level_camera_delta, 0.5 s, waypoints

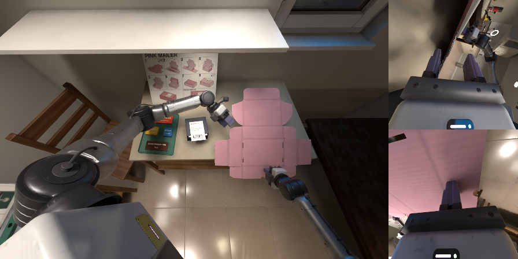R 398 723 115, -1 83 56, 1 56 -83, 0. L 181 606 342, 69 46 -56, 28 -88 -39, 48. Base. Head 43 63. Camera 1487, 0 89 45, 100 0 0

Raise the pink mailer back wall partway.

R500500500 L524516477501501500500 B500500500
